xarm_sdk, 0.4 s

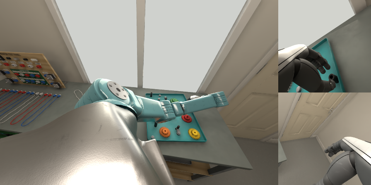R 459 -111 506, 0 0 -100, 100 0 0, 96, tips 15 -12 123, 21 106 124, 4 106 125. L 587 360 52, 0 0 -100, -10 -99 0, 28, tips 15 -26 124, 24 -68 125, 6 -68 125. Base. Head 71 42. Camera 93 79 576, 24 71 -66, 95 -32 0
right.set_servo_cartesian([459.2, -111.1, 505.7, -179.9, 0.0, 90.0])
right.set_gripper_position(850)
right.move_thumb(15.0, -12.0, 123.1)
right.move_index(21.2, 105.6, 124.3)
right.move_middle(4.0, 106.3, 125.3)
left.set_servo_cartesian([587.5, 359.7, 52.1, -179.9, 0.0, -5.7])
left.set_gripper_position(244)
left.move_thumb(15.2, -25.7, 124.2)
left.move_index(23.9, -68.0, 125.0)
left.move_middle(6.2, -68.5, 125.1)
base.move(0.0, 0.0, 0.0)
head.move(71.2, 41.6)

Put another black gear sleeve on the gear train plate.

right.set_servo_cartesian([459.2, -111.1, 505.6, -179.9, 0.0, 90.0])
left.set_servo_cartesian([587.4, 360.0, 43.0, -180.0, 0.0, -5.7])
left.set_gripper_position(245)
left.move_thumb(15.5, -25.6, 124.2)
left.move_index(23.8, -68.0, 125.0)
left.move_middle(6.2, -68.5, 125.0)
base.move(0.0, -0.1, 0.0)
